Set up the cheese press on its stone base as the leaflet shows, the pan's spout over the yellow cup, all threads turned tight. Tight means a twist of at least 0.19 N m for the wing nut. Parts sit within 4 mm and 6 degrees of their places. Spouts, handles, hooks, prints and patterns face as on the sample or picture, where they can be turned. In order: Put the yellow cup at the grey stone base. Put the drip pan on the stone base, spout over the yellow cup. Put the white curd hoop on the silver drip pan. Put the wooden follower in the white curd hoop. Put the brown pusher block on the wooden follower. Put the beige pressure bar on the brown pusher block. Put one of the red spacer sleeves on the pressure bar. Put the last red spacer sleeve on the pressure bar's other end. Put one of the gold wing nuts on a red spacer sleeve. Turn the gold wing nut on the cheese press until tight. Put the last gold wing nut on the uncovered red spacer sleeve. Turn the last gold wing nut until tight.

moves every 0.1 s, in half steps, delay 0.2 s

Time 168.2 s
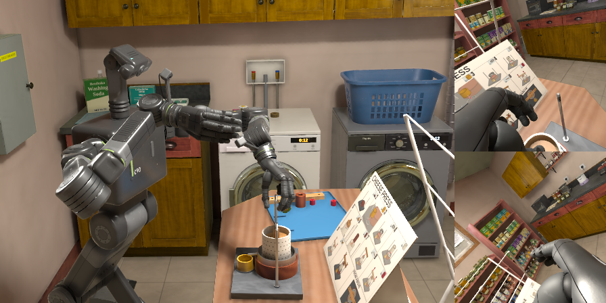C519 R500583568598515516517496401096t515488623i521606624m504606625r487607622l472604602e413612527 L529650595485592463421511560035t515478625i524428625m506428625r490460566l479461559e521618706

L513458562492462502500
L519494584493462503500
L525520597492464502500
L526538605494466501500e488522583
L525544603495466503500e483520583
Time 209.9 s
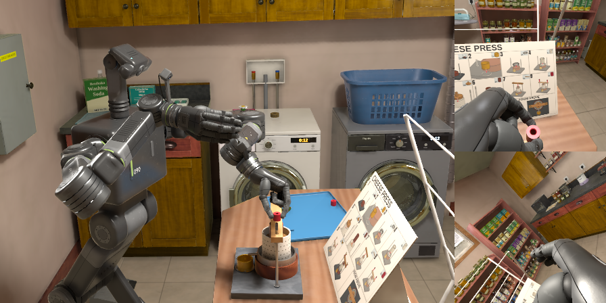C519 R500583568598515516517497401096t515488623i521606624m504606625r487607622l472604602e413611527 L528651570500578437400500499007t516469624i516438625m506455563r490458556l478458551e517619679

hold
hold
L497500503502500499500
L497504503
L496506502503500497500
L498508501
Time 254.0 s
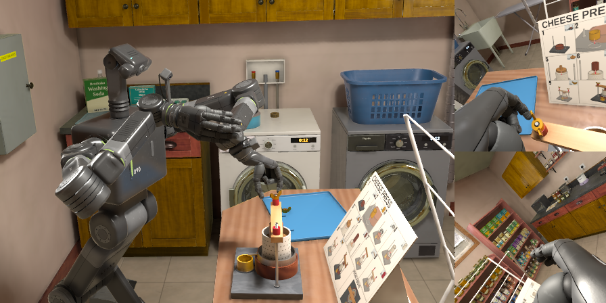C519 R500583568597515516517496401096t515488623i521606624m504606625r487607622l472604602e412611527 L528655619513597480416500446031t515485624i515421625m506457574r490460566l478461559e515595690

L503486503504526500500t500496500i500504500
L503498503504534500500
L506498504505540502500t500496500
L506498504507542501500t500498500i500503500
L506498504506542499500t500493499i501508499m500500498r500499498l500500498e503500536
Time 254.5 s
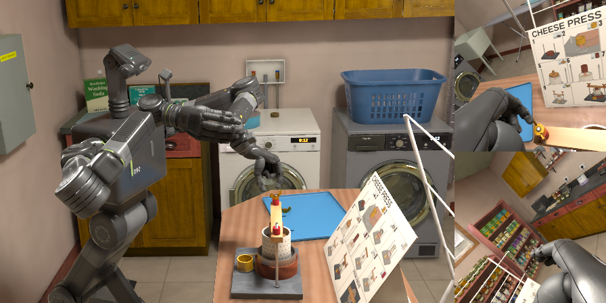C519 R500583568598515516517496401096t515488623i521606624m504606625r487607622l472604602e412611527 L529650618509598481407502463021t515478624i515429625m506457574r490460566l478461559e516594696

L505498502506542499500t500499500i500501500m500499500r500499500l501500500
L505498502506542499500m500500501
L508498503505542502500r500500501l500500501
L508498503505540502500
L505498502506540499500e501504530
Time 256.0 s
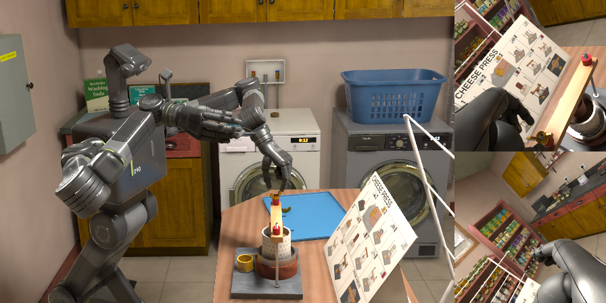C519 R500583568597515516517496401096t515488623i521606624m504606625r487607622l472604602e412611527 L532650618496600495425500566017t515476624i516431625m506457575r490460566l478461559e517599717

L498496501502542495500
L496496502503542497500
L499498503503542497500e501508506
L498498501501542497500
L498498501500540496500
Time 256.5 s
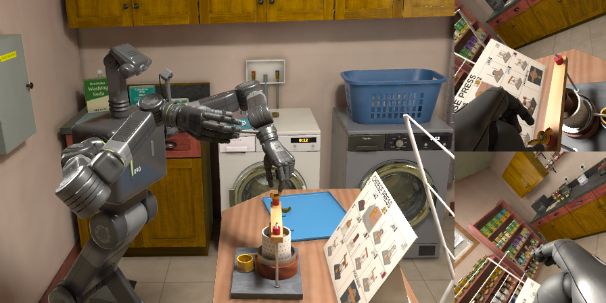C519 R500583568597516516517496401096t515488623i521606624m504606625r487607622l472604602e412611527 L532650618498600499453500588017t515476624i516431625m506457575r490460566l478461559e518603720

L496498502500542496500
L499500503500542496500
L499498503499542494500
L496498502499542494500
L496498502499542494500
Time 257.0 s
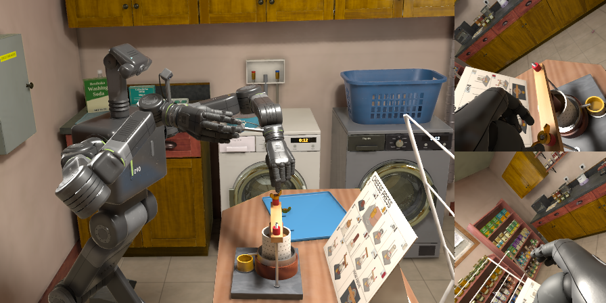C519 R500583568597516516517496401096t515488623i521606624m504606625r487607622l472604602e412611527 L532651618501600500487501599017t515476624i516431625m506457575r490460566l478461559e519607720

L496498502500542496500
L498498501500540496500
L498498501500540496500e504510480
L498504501500532496500
L499506503500524496500
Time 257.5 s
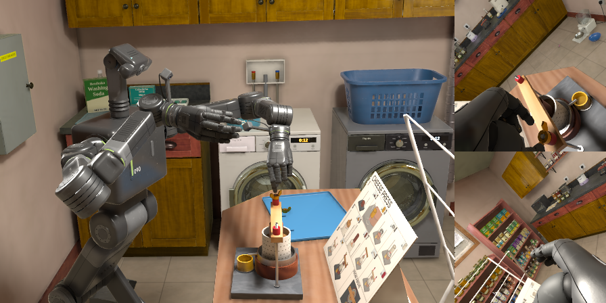C519 R500583568597516516517496401096t515488623i521606624m504606625r487607622l472604602e412611527 L532650618506600498523501597017t515476624i516431625m506457575r490460566l478461559e520612717

L499516503501514497500
L497524503
L496520502
hold
hold
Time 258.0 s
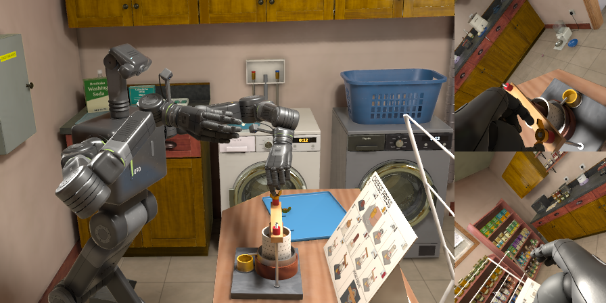C519 R500583568597516516517496401096t515488623i521606624m504606625r487607622l472604602e412611527 L532654618507600497538500593017t515476624i516431625m506457575r490460566l478461559e520614715

hold
L498498501500516500500t500498500i500502500
L498498501498530501500t500493499i500506499m500500498r500500499l501500499
L498498501497538497500t500498500i500502500m500499500r500501500l501500500
L499498503496540495500t500493499i500506499m500500499r500500499l500500499e502506479
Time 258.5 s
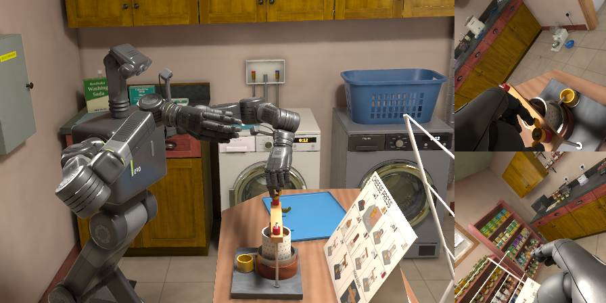C519 R500583568598515516517496401096t515488623i521606624m504606625r487607622l472604602e412611527 L532655618507600496546500589014t515474624i516433625m506457574r490460566l478461559e521616713

L499498503497540493500t499502500i499498500m500500501r500500501l500500501
L499498503495540494500
L497500503495540494500t498504501
L497498503496540495500
L499498503496538495500
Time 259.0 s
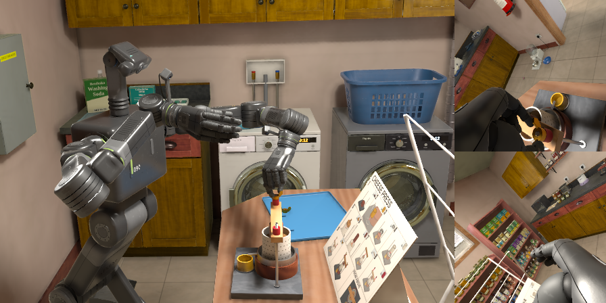C519 R500583568598515516517496401096t515488623i521606624m504606625r487607622l472604602e412611527 L532655618509599489574500568014t516474624i515433625m506457574r490460566l479461560e521618708

L498498501494538496500
L499498503492540497500
L499500503491540495500i500500501
L499500503489538494500t496499500
L499500503487538495500t496499499i501501500e500502485
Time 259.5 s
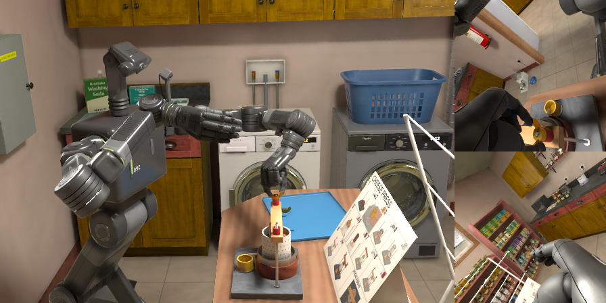C519 R500583568597516516517496401096t515488623i521606624m504606625r487607622l472604602e412611527 L532655619508598481592501539016t517475625i515432625m506457574r490460567l479461560e521620702

L499500503488538497500t495499499
L499500503489536496500t494499499i501502500
L498498501492528497500i501502500
L498500501493520499500
L498500501496514500500t491498499i501503499
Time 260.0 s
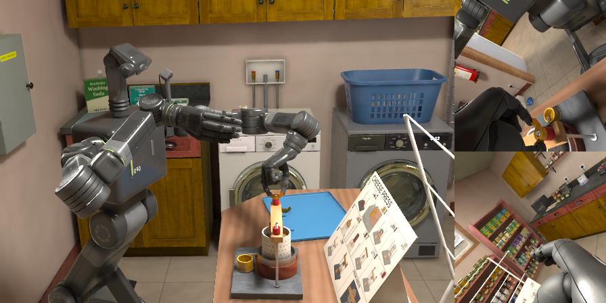C519 R500583568597516516517497401096t515488623i521606624m504606625r487607622l472604602e412611527 L532655618503595469599500511017t519475625i514431626m506457574r490460567l479461560e521621698

L497498503502496499500t489498499i501504499
Lt488498499i502505499
Lt487497499
L498498501t487497499i502505499
L498498501500502500500t487497499
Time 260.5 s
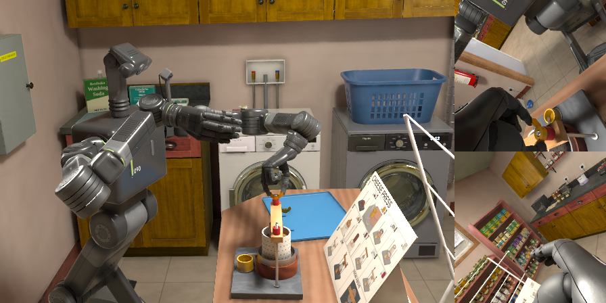C519 R500583568597516516517496401096t515488623i521606624m504606625r487607622l472604602e412611527 L532655619503595469599500511017t519475624i514431626m506457574r490460567l479461560e521621699

L498498501500496500500t486499498i502503499
L496498502500486500500t485500498
L496498502499476498500i502502499
L496496500499470498500t486500498
L497490499498470501500
L497480499498476501500i501501500
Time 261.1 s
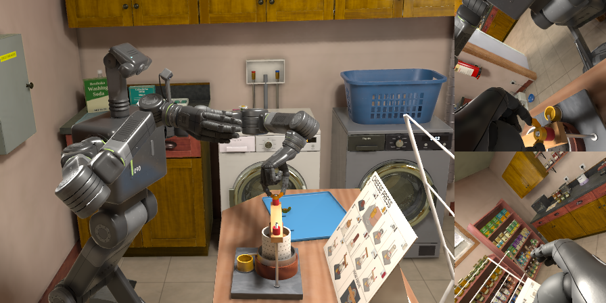C519 R500583568597516516517496401096t515488623i521606624m504606625r487607622l472604602e412611527 L532655619507595470597500524017t514475624i515432625m506457574r490460567l479461560e521622704

L498468501500482500500t497498500i500500501e499478518
L500460509503488501500t507493500i500504500m500500499r500500498l500500499
L504474531503488503500t510501502i499498501m500499500r500500499l501500500
L511512566504482505500t507502501i499498500m500499500l501500500
L518544591505478506500m500500501r500500501
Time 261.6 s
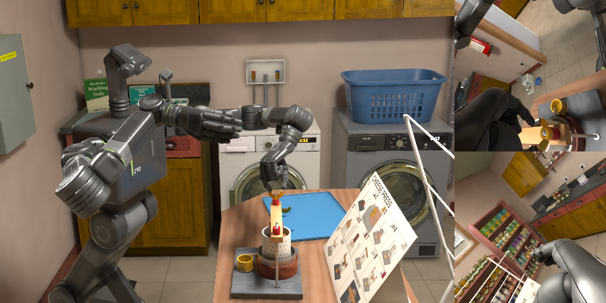C519 R500583568597516516517497401096t515488623i521606624m504606625r487607622l472604602e412611527 L532649620512595473591501541013t510473623i516434625m506457574r490460566l479461559e521618709

L519558603508476507500
L518558602508476507500e480522586
L518558600509474509500e475518584
L519558597509474509500e471518580
L517558598508476507500e467516577
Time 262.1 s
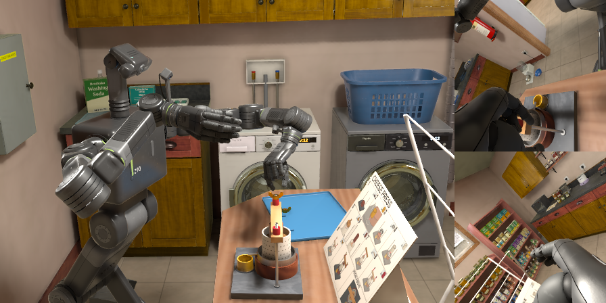C519 R500582569597516516517496401096t515488623i521606624m504606625r487607622l472604602e412611527 L537661642511597481581502558018t515476624i516431625m506456575r490460566l479461560e517624732

L518558600508476507500
L518558600508476507500
L519558599508474507500
L519558599508474507500
L519558599508474507500
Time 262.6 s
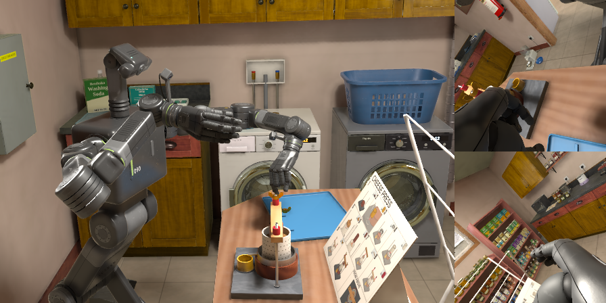C519 R500583569597516516517496401096t515488623i521606624m504606625r487607622l472604602e412611527 L542676667507599489566503575018t515476624i516431625m506456575r490460566l479461560e508629749

L519558597508476507500e468502541
L518556595508476507500e470500536
L519554593508476507500e474500530
L515554579507480506500
L508552551506488504500
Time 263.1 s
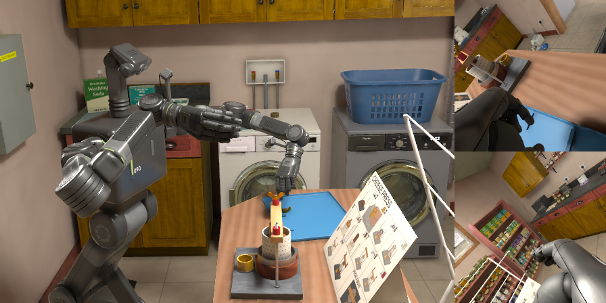C519 R500582569597516516517496401096t515488623i521606624m504606625r487607622l472604602e412611527 L547691693502600496548502588018t515476624i516431625m506456575r490460566l479461560e500630759

L504540527503494501500
hold
L498502501502498499500
hold
hold
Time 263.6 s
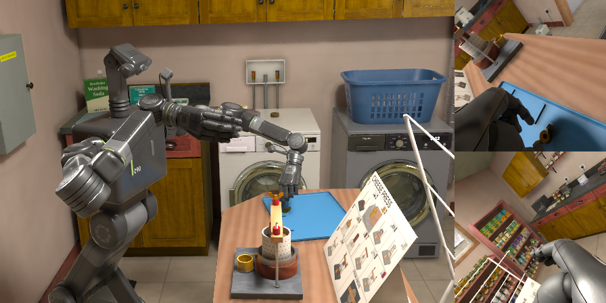C519 R500583569597516516517496401096t515488623i521606624m504606625r487607622l472604602e412611527 L549701703500600499541501591018t515476624i516431625m506456575r490460566l479461560e499632761

hold
hold
L498496496
L497496495
hold
hold
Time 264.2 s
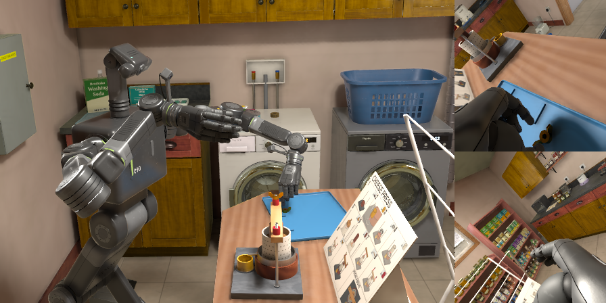C519 R500582569597516516517496401096t515488623i521606624m504606625r487607622l472604602e412611527 L549701702500600500540500592018t515476624i516431625m506456575r490460566l479461560e499632761

L499498498
hold
L498500501
L496510502
L496522502
L496528502
L496526502
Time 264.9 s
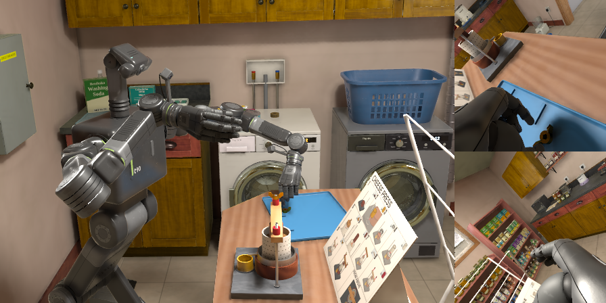C519 R500582569597516516517496401096t515488623i521606624m504606625r487607622l472604602e412611527 L549702702500600500540500592018t515476624i516431625m506456575r490460566l479461560e499632760

L497526499
L499522498
L497514499
hold
hold
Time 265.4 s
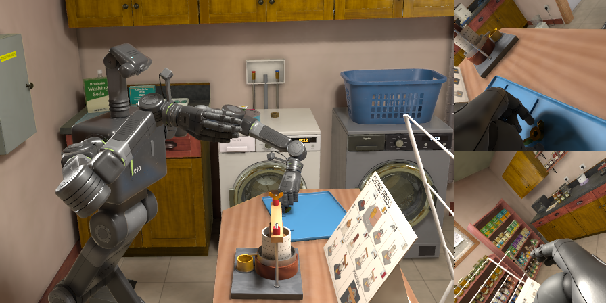C519 R500583569597516516517496401096t515488623i521606624m504606625r487607622l472604602e412611527 L549709703500600500540500592018t515476624i516431625m506456575r490460566l479461560e500635759

Lt500497500i499502500
Lt500494500i499504500
hold
Lt500495500i500505500
Lt500496500i501506500
Lt500496500i501506500
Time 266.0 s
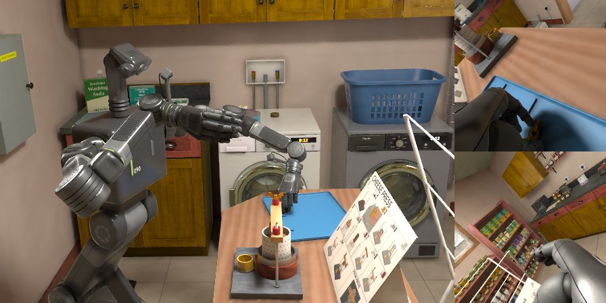C519 R500582569597516516517496401096t515488623i521606624m504606625r487607622l472604602e412611527 L548709703500600500540500592011t515471624i515433626m506457575r490460566l479461560e500635759

Lt500496500i501506500
L500500500500500500500t500498499i500504499
Lt501493497i501508497m500500498r500500498l500500499
Lt501487496i502513495m500500497r500500497l500500497
Lt501485495i502514495
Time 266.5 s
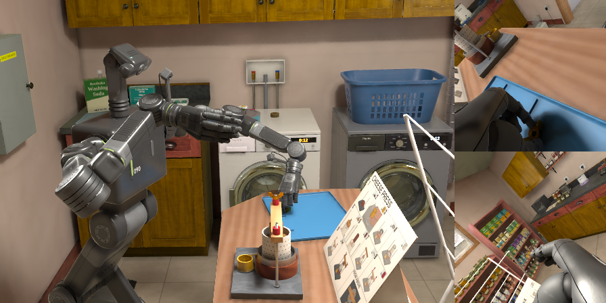C519 R500582569597516516517496401096t515488623i521606624m504606625r487607622l472604602e412611527 L549709702500600500540500592007t515469625i515437626m506457575r490460566l479461560e500635759

Lm500500497r500500497l501500497
Lt502486496i502513496m500500497r500500497l501500497
Lm500500497
Lm500500497r500500497l500500498
Lm500500497r500500497l500500498
